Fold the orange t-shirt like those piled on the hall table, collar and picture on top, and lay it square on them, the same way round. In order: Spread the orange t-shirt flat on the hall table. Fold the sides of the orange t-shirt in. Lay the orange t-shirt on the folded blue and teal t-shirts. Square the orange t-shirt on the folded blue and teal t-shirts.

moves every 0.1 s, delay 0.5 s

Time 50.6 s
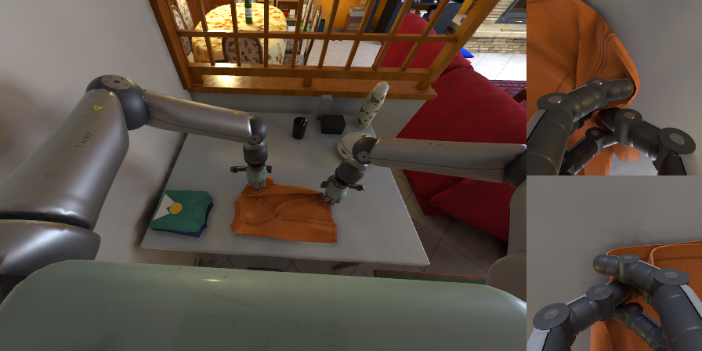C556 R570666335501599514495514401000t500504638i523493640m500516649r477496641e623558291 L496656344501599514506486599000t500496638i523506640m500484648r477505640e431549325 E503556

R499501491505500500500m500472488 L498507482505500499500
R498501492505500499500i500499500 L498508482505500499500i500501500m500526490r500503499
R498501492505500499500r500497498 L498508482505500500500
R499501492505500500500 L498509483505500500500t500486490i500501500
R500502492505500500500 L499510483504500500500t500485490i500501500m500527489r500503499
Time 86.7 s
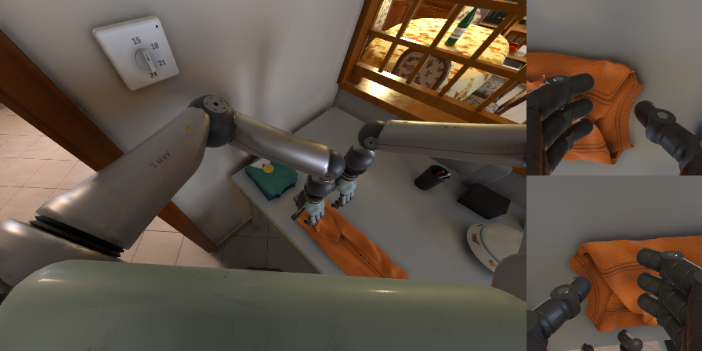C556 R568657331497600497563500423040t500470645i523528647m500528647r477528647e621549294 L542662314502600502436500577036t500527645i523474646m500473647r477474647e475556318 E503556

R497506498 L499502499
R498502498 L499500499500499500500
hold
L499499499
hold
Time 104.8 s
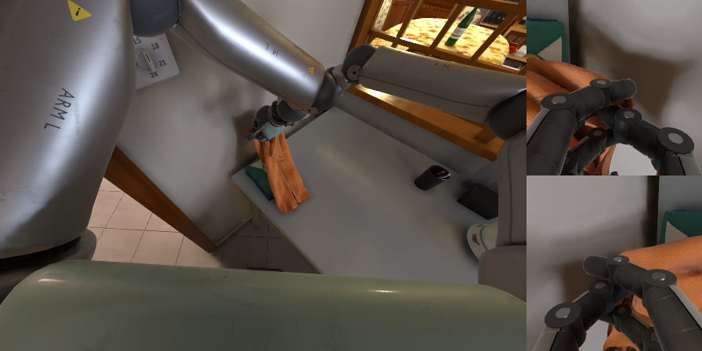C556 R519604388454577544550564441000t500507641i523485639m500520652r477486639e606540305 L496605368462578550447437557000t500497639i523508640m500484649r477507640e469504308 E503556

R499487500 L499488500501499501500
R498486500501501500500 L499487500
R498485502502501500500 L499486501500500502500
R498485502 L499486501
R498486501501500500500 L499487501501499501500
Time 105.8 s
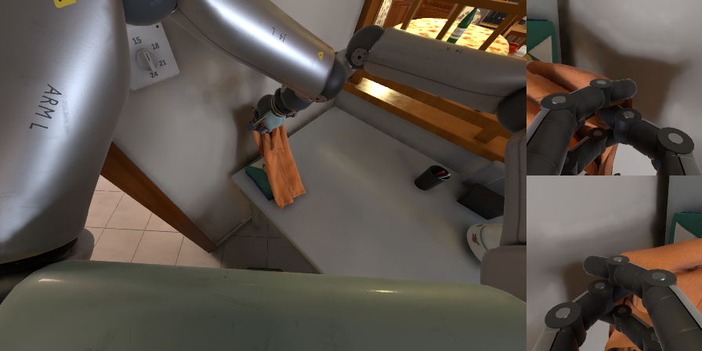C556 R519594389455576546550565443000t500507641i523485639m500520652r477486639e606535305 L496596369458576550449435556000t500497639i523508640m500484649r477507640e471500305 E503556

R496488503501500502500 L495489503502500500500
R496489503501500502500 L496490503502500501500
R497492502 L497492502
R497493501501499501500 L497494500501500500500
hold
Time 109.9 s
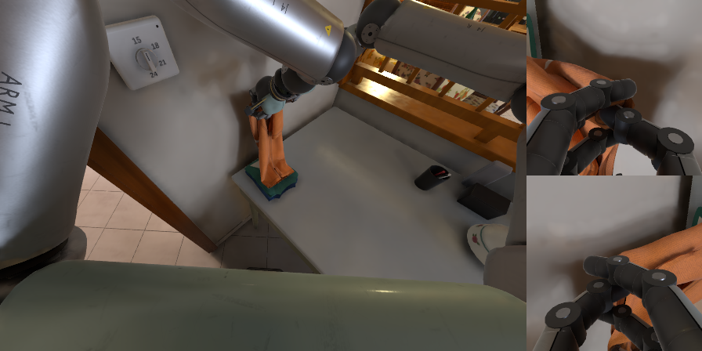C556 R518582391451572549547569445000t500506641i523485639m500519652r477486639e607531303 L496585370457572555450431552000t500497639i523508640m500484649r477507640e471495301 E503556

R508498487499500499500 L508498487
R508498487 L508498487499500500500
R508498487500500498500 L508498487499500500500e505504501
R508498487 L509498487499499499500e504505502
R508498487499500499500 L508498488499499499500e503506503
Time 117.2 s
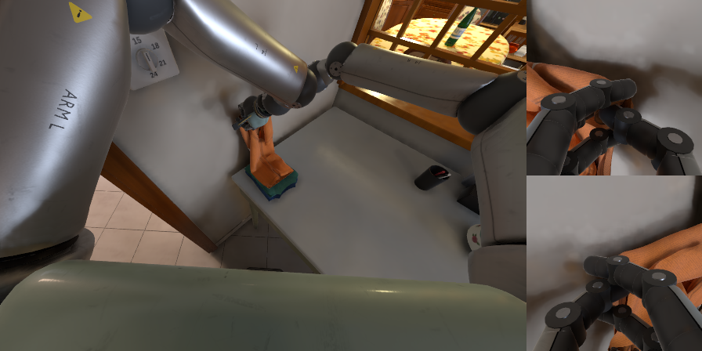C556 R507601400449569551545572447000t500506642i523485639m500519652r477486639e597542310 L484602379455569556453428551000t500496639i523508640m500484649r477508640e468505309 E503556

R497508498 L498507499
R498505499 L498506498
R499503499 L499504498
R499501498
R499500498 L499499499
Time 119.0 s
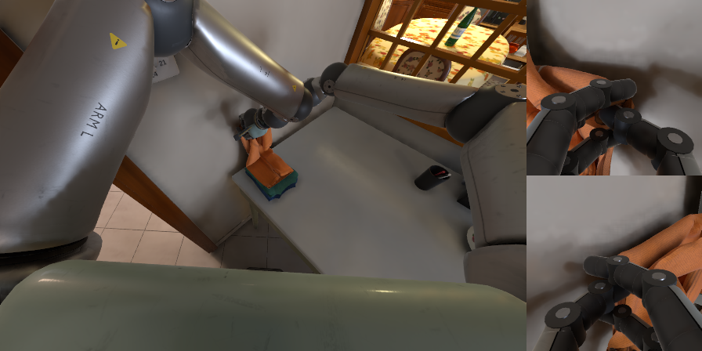C556 R507610398451570552546572447000t500507641i523485639m500519653r477486639e598546310 L484612377454570555453428551000t500496639i523508640m500484649r477508640e470511312 E503556

R508509489498500498500 L508509489498500499500
R507509489 L507509489499500498500
R507509490499500499500 L507510489499500498500
R507510489498500498500 L507510489498500498500
R507510489498500498500 L507510489498500498500
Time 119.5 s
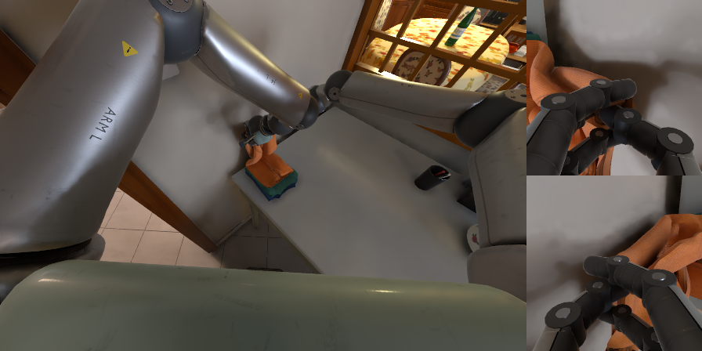C556 R511615393452572550547570446000t500506642i523485639m500519652r477486639e601547308 L488616373455572553452430553000t500496639i523508640m500484649r477508640e472513312 E503556

R507511490498500499500 L506510490499500498500
R507511490497500499500 L506511490499500498500
R507511490497500498500 L507512490498500498500
R506511490498500498500 L506511490498501497500
R506511491498499499500 L505511491e495514507
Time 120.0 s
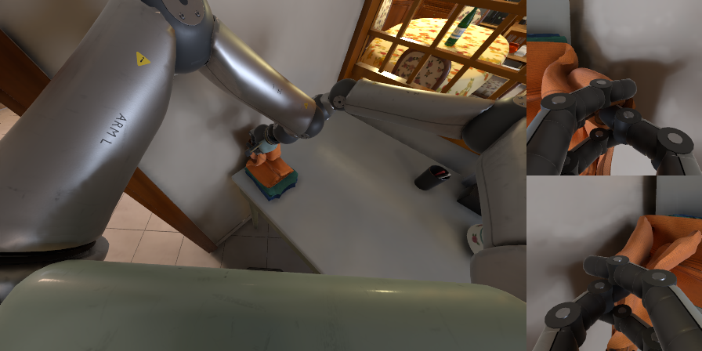C556 R516621388454575548549566443000t500507641i523485639m500519653r477486639e605549306 L493622367458575551449434555000t500496639i523508640m500484649r477508640e474516313 E503556

R506511491498499499500 L505512491499500498500
R506511491498500499500 L506512491498500498500t500483489
R504510492498500499500 L505510492498500498500
R504508493498500499500 L504508493499500498500
R503506495499500499500 L502506495t500483488i500501500m500529488r500501500
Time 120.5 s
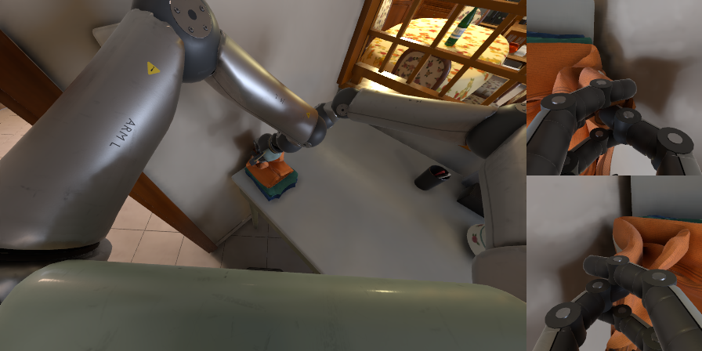C556 R520628383456578544551562441000t500506642i523485639m500519653r477486639e608551304 L497629362461578549447438558000t500496639i523508640m500484649r477508640e474521315 E503556

R501504496 L501504496500500499500
hold
Lm500530488
hold
hold
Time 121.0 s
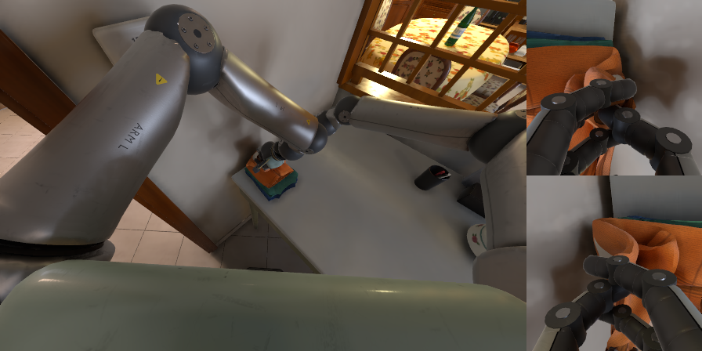C556 R523633379457580541552559439000t500507641i523485639m500519653r477486639e609553303 L500635358463580547445441559000t500495640i523508640m500483650r477508640e475525316 E503556

Lr500501500
Li500501499
hold
R500500498499500499500 L499501498r500501499
R501502497 L500502497499500499500t500483488
R502504496499500499500e497499502 L502505496498500499500
R504507494499500498500e497499502 L503507494498500499500
R505509493499500497500 L505510492498500498500
R506512491498500497500 L506512492497500498500
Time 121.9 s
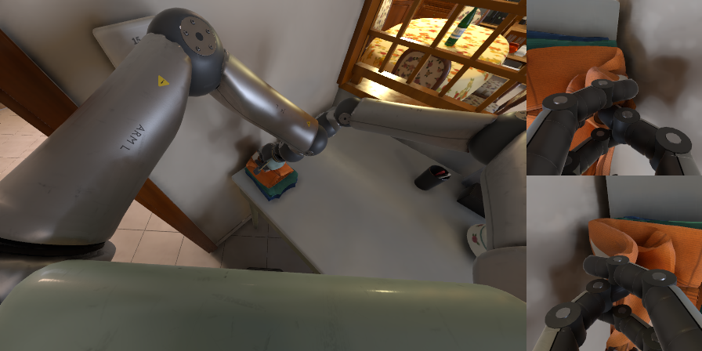C556 R524634379457581541552559439000t500506641i523485639m500519653r477486639e609553303 L501635358464581547445441559000t500495640i523509639m500483650r477509640e475526316 E503556

R506512491498500497500 L506512492497500498500
R507513491498500497500 L506512491497500498500e495518505
R507513492497500497500 L506512491497500498500e493520506
R506513491497500497500 L505513491497500498500e498514503
R505511492498500497500 L506513492497500497500
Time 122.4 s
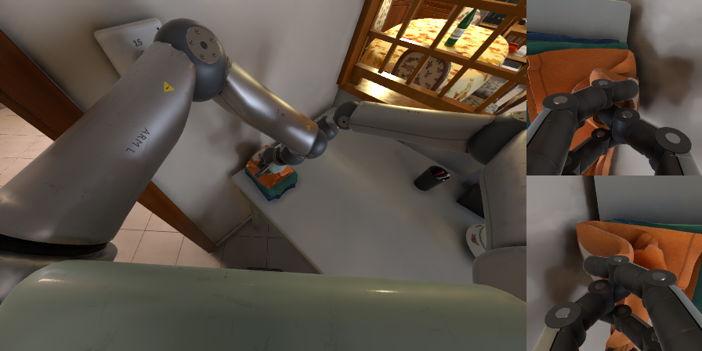C556 R526639376460583539555555437000t500506641i523485639m500519653r477486639e609554303 L503641355466583544444445561000t500495640i523509639m500483650r477510639e476530316 E503556

R506513491497500496500 L506513491497500497500
R506512492496500496500 L505512491497500496500
R506513492495499497500 L505513492497501495500
R505512492495499497500 L505513492497501496500
R506513491496500497500 L505514491496500496500e490518505
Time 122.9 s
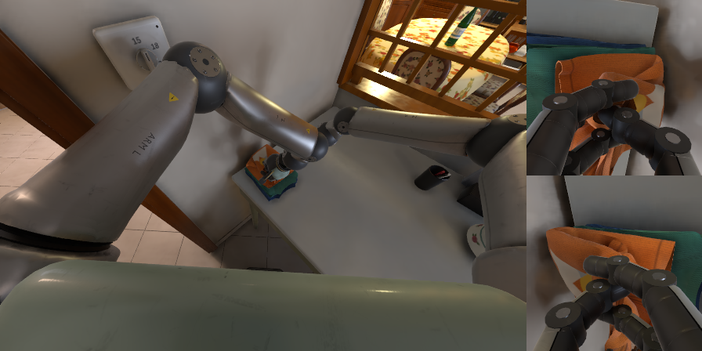C556 R530646372465587535557549435000t500506641i523485639m500519653r477486639e610555303 L507647351469587539442451564000t500495640i523510639m500483650r477510639e475536318 E503556

R506512492496500497500 L505513492496500496500e489519505
R505511493496500497500e493502504 L504511494497500496500e492514502
R503508494497500498500e494500504 L503508494498500497500
R502506496498500498500 L502506495499500497500
R501504496 L501504496
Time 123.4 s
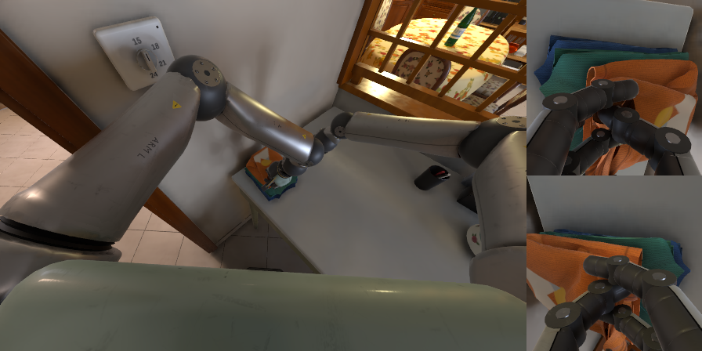C556 R534654368470591527561540432000t500507641i523485639m500519653r477486639e608557304 L511655347476591533439459568000t500495640i523510639m500483650r477510639e472542320 E503556

hold
L499500499499500500500
hold
hold
hold
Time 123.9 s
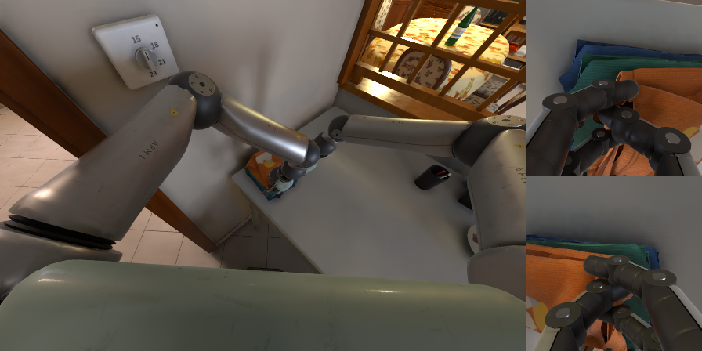C556 R537659365474594522562534429000t500506641i523485639m500519653r477486639e606557305 L513660344481594529436466569000t500495640i523510639m500483650r477510639e469546321 E503556

hold
hold
R499500499t500513490i500502500m500467486r500502501 Lt500486490i500498501m500528488r500498501
R499500499500500501500t500506497i500507504m500472489r500507504 L499499499501500500500t500495497i500493504m500522492r500493504
Rt500494501i500517507m500483493r500516507 Lt500511503i500484506m500512495r500484506
Rt500484504i500520506m500490494r500520506 Lt500519505i500480506m500505496r500480506
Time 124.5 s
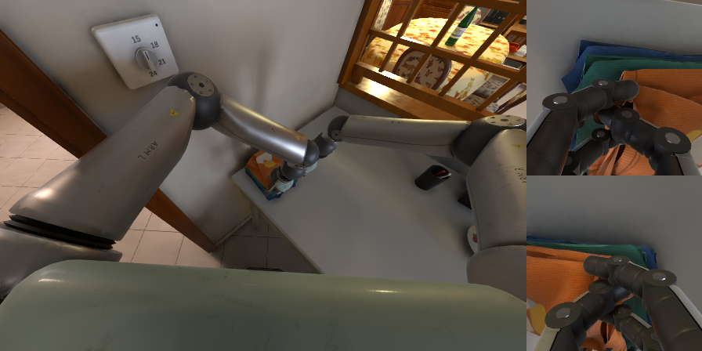C556 R537659365474594522562534429000t500507641i523485639m500520653r477486639e606557305 L513660344481594528436466570000t500495640i523510639m500483650r477510639e469546321 E503556

Rt500479503i500518504m500494494r500520504 Lt500525505i500481504m500501496r500477505
Rt500466506i500508502m500485494r500509502 Lt500524504i500487502m500497497r500479503
Rt500464504i500488498m500479494r500488498 Lt500516502r500488501
Rt500483501i500501501m500498500r500500501 Lt500504500m500497500r500498499
Rt500515495i500506500m500508501r500506500 Lt500498500r500503500
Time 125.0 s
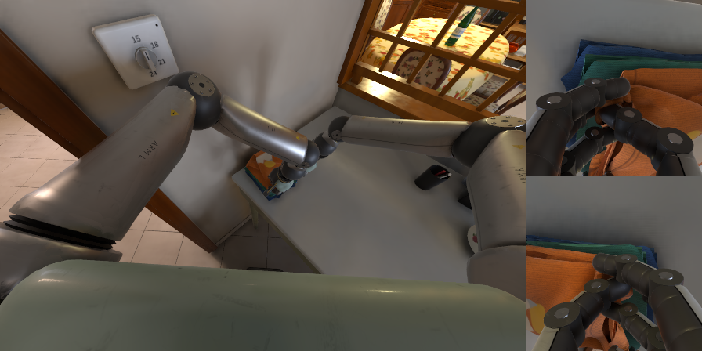C556 R537659365473594522562534429000t500500643i523499645m500515651r477499644e606557305 L513660344481594529436466569000t500502642i523496644m500486649r477497644e469546321 E503556

Rt500520494i500514501m500516502r500514501 Lt500494498i500502499m500501500r500503499
Rt500512497i500512501m500513501r500512501 Lt500489496i500506498m500504499r500505498
Rt500502499 Lt500484494i500509497m500508498r500508497
Ri500504500 Lt500489496i500506499m500506499r500506499
Lt500495499r500503500
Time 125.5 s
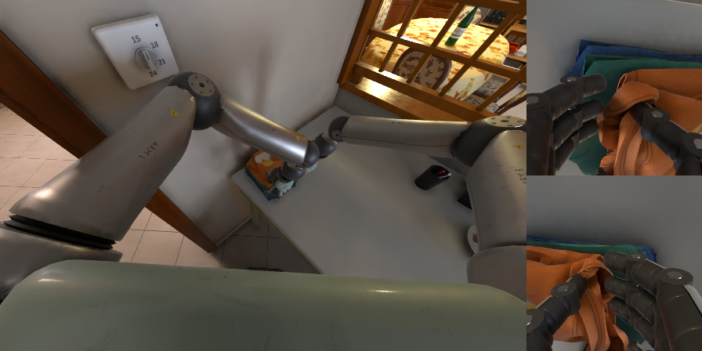C556 R537659365473594522562534429016t500470648i523505646m500504646r477505646e606557305 L513660344481594529437466569021t500522645i523484646m500483646r477481647e469546321 E503556

Lt500501502
Rt500499500i500501500m500501500r500501500 Lt500503502i500500501m500500501
R499498499499500499500t500496500i500504500m500503500r500503500 L499499499499500500500t500505502i500497501m500497501r500498501
R499498499498500498500t500499500i500501500m500501500r500501500 L499498499498500499500t500506502i500495501m500496501r500497501
R499498500t500496500i500504500m500504500r500504500 L499498500498500498500t500510502i500490501m500492501r500493501
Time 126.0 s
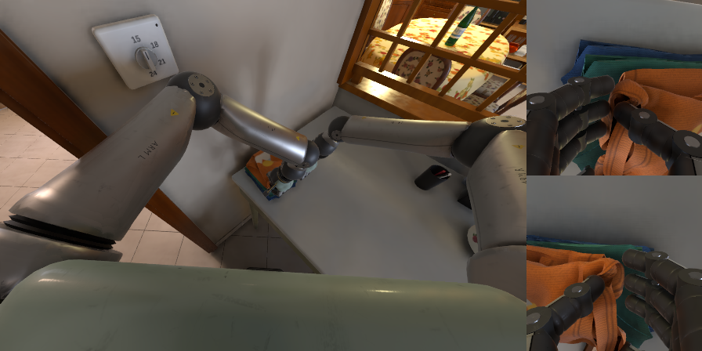C556 R537659365473594522562534429017t500482645i523516647m500517647r477517647e606557305 L513660344481594529437466569001t500508640i523491644m500489645r477488645e469546321 E503556

R499498500499500498500t500499500i500501500m500501500r500501500 L498498500499500498500t500506502i500495501m500496501r500497501
R499497499498500498500t500495500i500504500m500504500r500504500 L498498499498500498500t500507502i500494501m500495501r500495501
R499496499497500497500t500499500i500501500m500501500r500501500 L499497499497501497500t500504501r500498500
R498495500496500497500t500496500i500504500m500504500r500504500 L499496500497501497500t500506500i500494500m500495500r500495500
R498495500496500497500t500499500i500501500m500501500r500501500 L498495501497500497500t500502500i500499500m500499500r500499500
R498496500496499496500t500496500i500504500m500504500r500504500 L497495500496500496500t500504500i500496500m500496500r500496500
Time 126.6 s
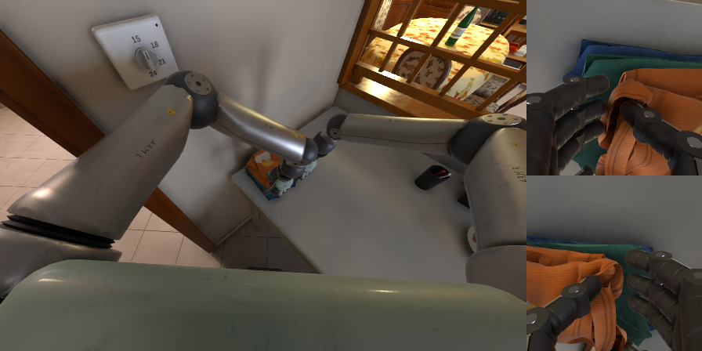C556 R537658365475595520563531429023t500479645i523520647m500520647r477520647e604556306 L513660344483595527436469570016t500517644i523484646m500484646r477483646e467546321 E503556

R498495501496499495500t500499500i500501500m500501500r500501500 L497495500495500495500t500502500i500499500m500498500r500499500
R497494501495500495500t500496500i500504500m500504500r500504500 L497494501495500495500t500505500i500495500m500495500r500495500
R498493500495500495500t500493500i500506500m500506500r500506500 L498493501495500495500t500508500i500493500m500493500r500493500
R498493500495500495500t500490500i500509500m500509500r500509500 L498493500495500496500t500510500i500490500m500490500r500490500
R498492501495500495500 L497493501495500496500t500510500i500491500m500491500r500491500
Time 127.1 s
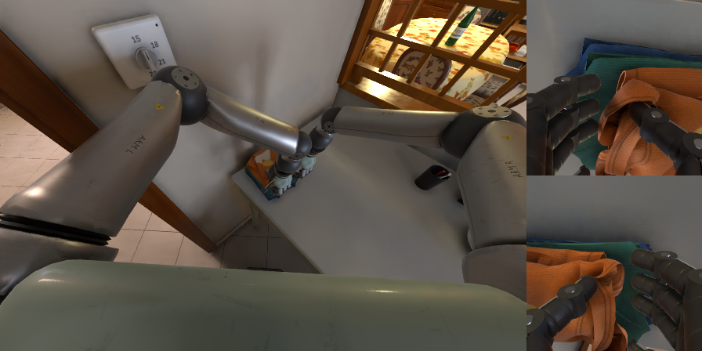C556 R537657365481597513565522427030t500476645i523523647m500523647r477523647e599554309 L513658344489597521435477572025t500522645i523479647m500480647r477479646e461544323 E503556

R498492501495500495500 L497493501495500495500
R497493501495499495500i500502500 L497493501495500495500
R497495500495499496500 L498494501495501496500
R498496500497500497500 L498496501496500497500i500499500
R499497500 L499498500498500498500
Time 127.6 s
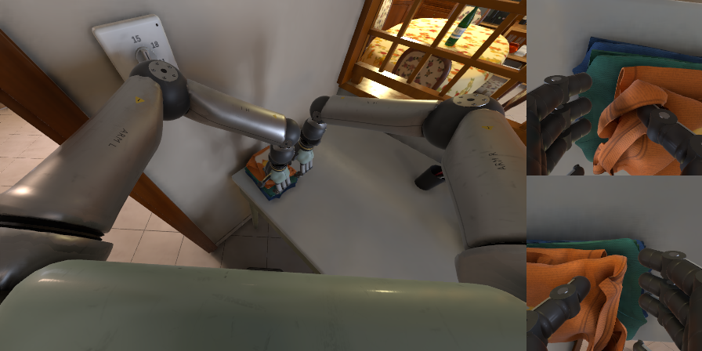C556 R536654366489599503566510426047t500467645i523532647m500532647r477532647e589551314 L512655345497599511434490574045t500532645i523469647m500469647r477469647e453543324 E503556

R500498499499500499500
L500499498
hold
hold
hold
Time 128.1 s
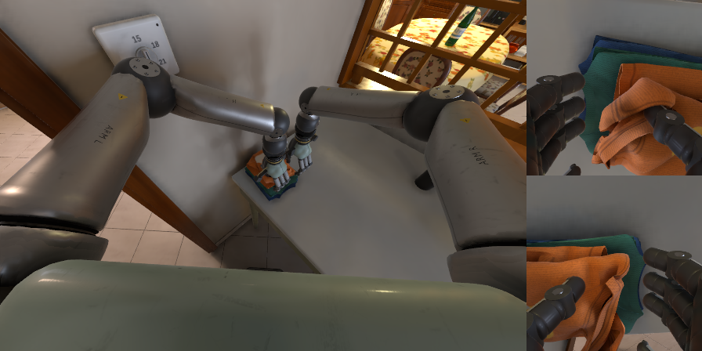C556 R535651366496600497567500426051t500465645i523533647m500533647r477533647e581549316 L512653346504600503433500575051t500535645i523466647m500466647r477466646e447543325 E503556

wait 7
R499501498 L500499498501500500500
R498503497500500501500 L500500498501500501500
R498504495 L501500497502500501500
R499506494500500501500 L502500496502499502500
R498508493499500501500 L503501495502499502500
R498509492499500502500 L504502494503500502500
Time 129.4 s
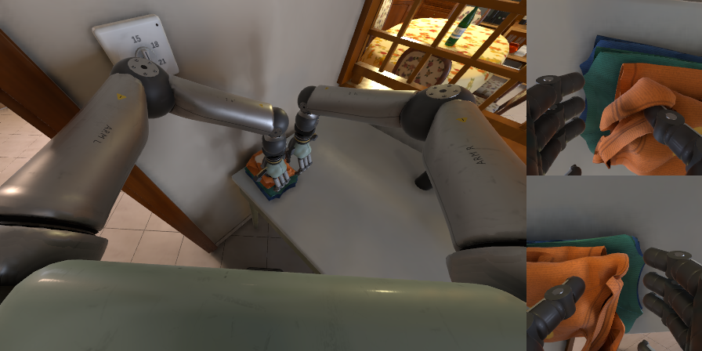C556 R535652366496600496567499426051t500465645i523533647m500533647r477533647e580550316 L512653345504600504434500575051t500535645i523466647m500466647r477466646e447543325 E503556

R499507493499500502500 L504502494503500503500
R500505493 L505502493503500503500
R501504492499500501500 L505503493503500502500
R503504492 L505503492503500502500
R505503492 L506503492502500502500e514502498
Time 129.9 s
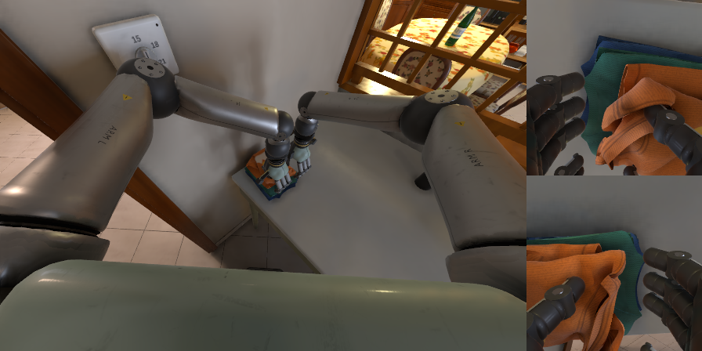C556 R534656364494600495567500426051t500465645i523533647m500533647r477533647e582552316 L513653344501600508433495574051t500535645i523466647m500466647r477466646e451543324 E503556

R506502490 L506504492502500502500e517500497
R507501490 L507504492502500502500e515503497
R507502491 L507504492502500502500
R507502491501500500500 L506504492502499501500
R507501491 L507504492502500501500
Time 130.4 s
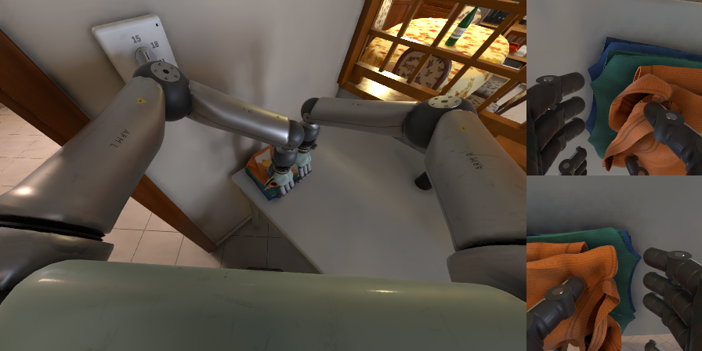C556 R536659360492599493567500426051t500465645i523533647m500533647r477533647e585554315 L517656340496599513434488574051t500535645i523466647m500466647r477466646e457544324 E503556

R506503490501500501500 L507506491502500501500
R507503490 L507506491501500501500
R508503489501500501500 L507506491501500501500
R508502490 L507505491502500501500
R507502491 L506505492
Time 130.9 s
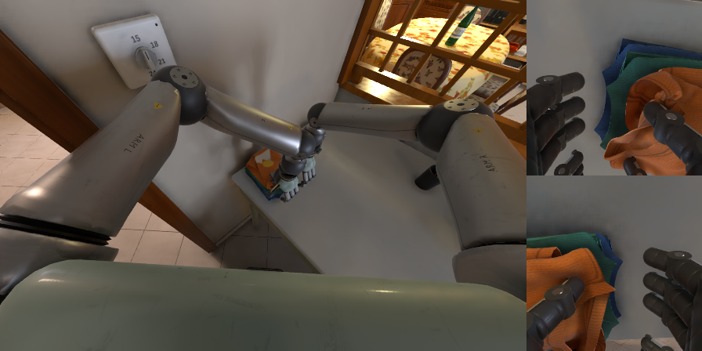C556 R540660356492600494567501426051t500465645i523533647m500533647r477533647e592554312 L520658337493598516434483573051t500535645i523466647m500466647r477466646e464545322 E503556

R505502492 L505505493501500501500
R504501494501500500500 L503504495
R503500496 L502502496e502508499
R501500497
hold
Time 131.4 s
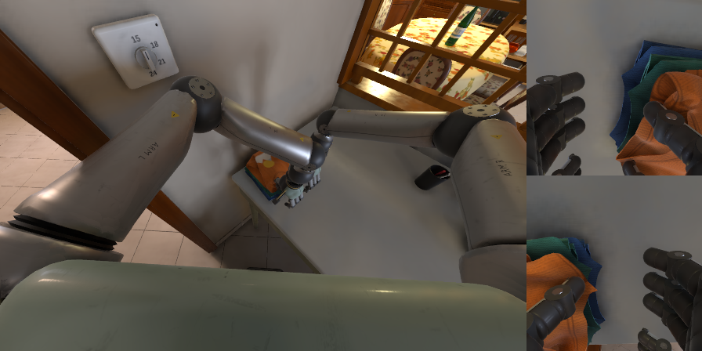C556 R544662351490599496567503426051t500465645i523533647m500533647r477533647e597555310 L524661333491598519434480572051t500535645i523466647m500466647r477466646e469548321 E503556

hold
hold
hold
hold
Rt500500499
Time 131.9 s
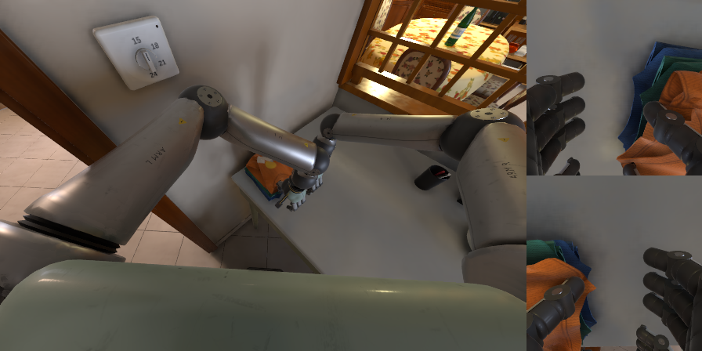C556 R546663349490599496567504426052t500464645i523533647m500533647r477533647e601556308 L526664331490598519434479572051t500535645i523466647m500466647r477466646e472552320 E503556

hold
hold
Rt500501500
Rt500501500
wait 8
Rt500501501
hold
hold
hold
Rt500501500
hold
hold
hold
hold
hold
Rt500501499
hold
R500499498 L500499498
R501498497 L501499496
R503497496500501501500 L503499493
R504495494 L505498491
R505494492 L507497489
R507492493 L508496488499501500500
R507491493501501501500 L508495487499502500500
R507490494t500499501 L507493487499503499500
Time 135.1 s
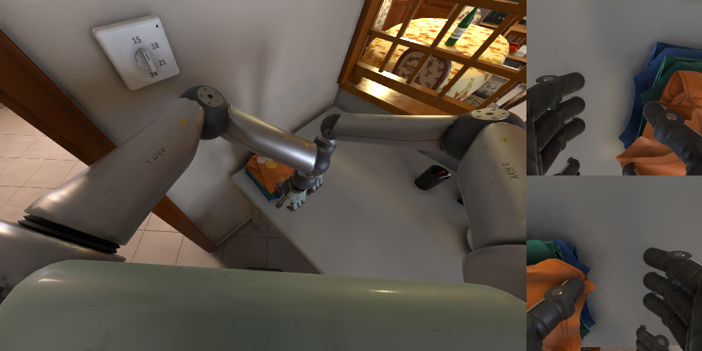C556 R546663349490599496567504426051t500465645i523533647m500533647r477533647e602556307 L527663330490598519434479572051t500535645i523466647m500466647r477466646e473552319 E503556

R508488495500501501500 L506491487498503499500
R507487496500502500500 L506489487498503499500
R507488497500502500500 L506488487498503499500
R506488497500502501500 L506488488498503499500
R506487497501503501500 L506488488498504499500
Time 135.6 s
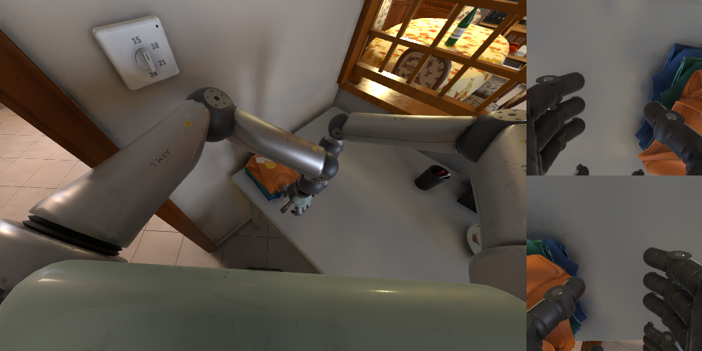C556 R550659346488599497565506425051t500465645i523533647m500533647r477533647e608553304 L531662324491598518436480574051t500535645i523466647m500466647r477466646e476551318 E503556

R507488497501503500500 L505489488498505500500
R507488498500503500500 L505488489498505500500
R506487499 L506487490498506499500
R505487499500503501500 L505487489498506499500
R506487499500503501500 L505486489498505500500
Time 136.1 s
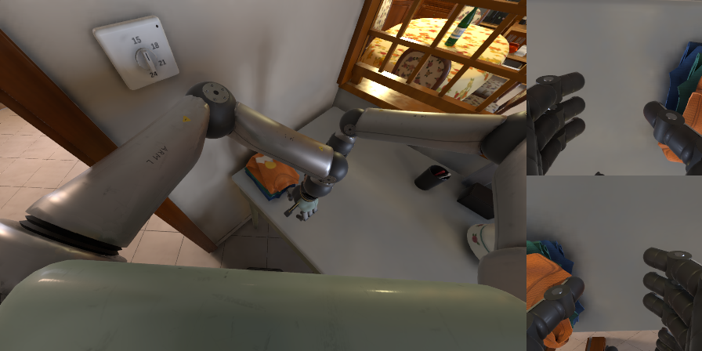C556 R554653344487599498562507422052t500464645i523533647m500533647r477533647e614550300 L535656318494599515440484578051t500535645i523466647m500466647r477466646e477548318 E503556

R506488499500503500500 L505487490498505500500
R505489499500502500500 L504488492498505500500
R503491500501502500500 L502490494498504500500
R501493501 L501493495
R501495500500501500500 L500495496499501500500
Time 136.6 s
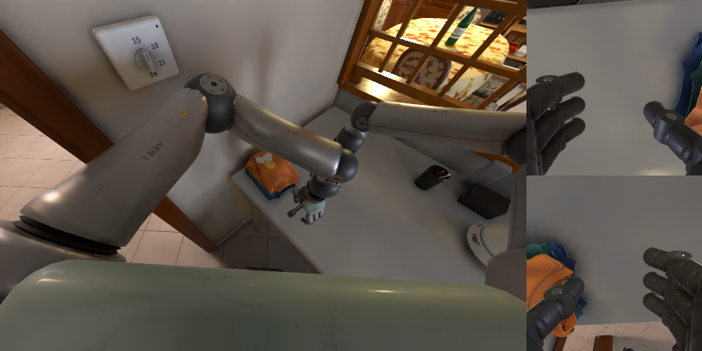C556 R558647344485599500558508419052t500464645i523533647m500533647r477533647e618547296 L538649312496599512449488585051t500535645i523466647m500466647r477466646e478544317 E503556

hold
hold
hold
B497503500
B489511500
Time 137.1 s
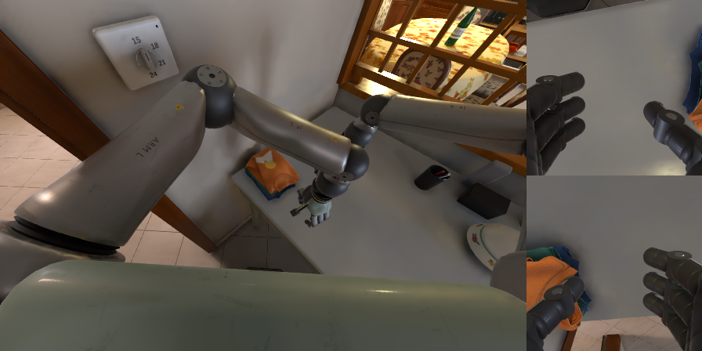C556 R561642344485599501555509417052t500464645i523533647m500533647r477533647e620545295 L540644309496600509454490588051t500535645i523466647m500466647r477466646e478542317 E503556

L498499498501500499500 B478522500
B470530499
B467533499
B470530500
L501500501 B478521500
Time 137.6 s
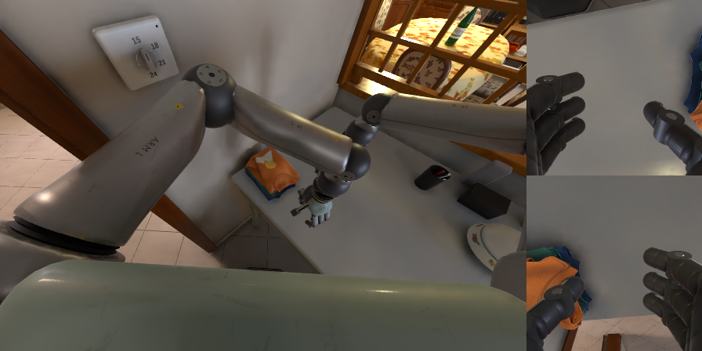C556 R561642344485599500555509417052t500464645i523533647m500533647r477533647e618545293 L540644308496600508455491589051t500535645i523466647m500466647r477466646e476542315 E503556

B490510500
hold
hold
hold
hold
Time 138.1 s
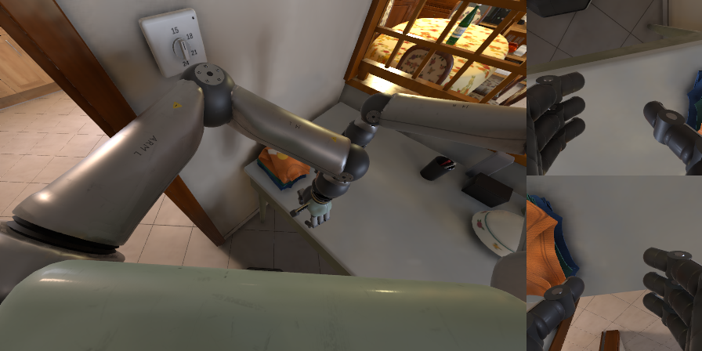C556 R562641345486599501555509417052t500464645i523533647m500533647r477533647e621546295 L541644309497599510455490589051t500535645i523466647m500466647r477466646e479542318 E503556

hold
hold
hold
hold
hold
